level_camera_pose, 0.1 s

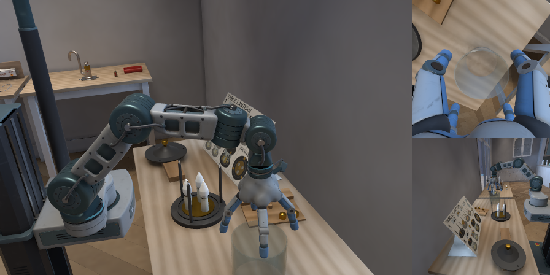R 105 594 707, 0 100 0, -1 0 -100, 160, tips 0 -91 158, 91 0 157, 0 90 157, -91 0 158. Base. Camera 785, -2 43 90, 100 5 0
R526648427500600500499500400160t500500500i500500500m500500500r500500500 B500500500

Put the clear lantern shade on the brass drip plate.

R526651427500600500499500400160t500500499m500500501r501500500
